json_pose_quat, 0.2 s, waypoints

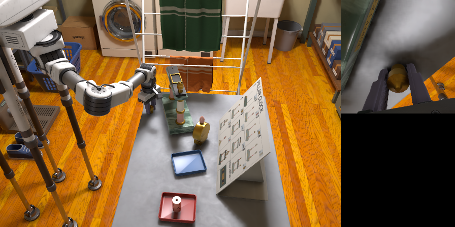R 601 160 17, 1 0 -100, -38 -92 0, 27. Camera 1057 -924 1005, -23 72 -66, 96 29 -2
{"arm": {"position": [0.601, 0.160, 0.017], "rotation": [0.001, -0.981, 0.195, -0.003], "gripper": 0.027}}

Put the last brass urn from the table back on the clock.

{"arm": {"position": [0.601, 0.160, 0.047], "rotation": [0.002, -0.979, 0.203, -0.003], "gripper": 0.000}}
